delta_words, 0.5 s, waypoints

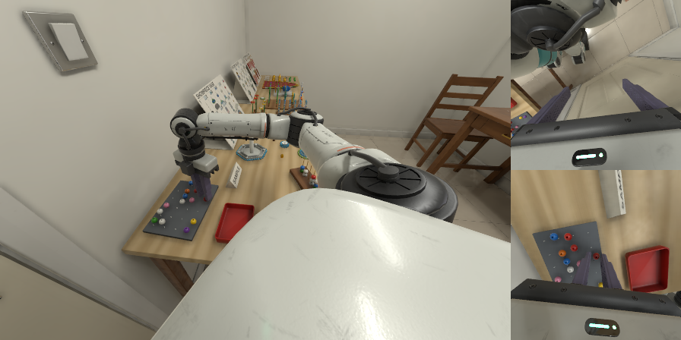R -174 446 410, 0 100 0, 87 0 -49, 24. L -251 196 -269, 0 100 0, -50 0 -87, 128. Base. Head -60 39. Camera 486, 0 63 77, 100 0 0

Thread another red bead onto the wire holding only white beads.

R right 1 down 15 tipaway 0 close 9 L right 0 B500500500
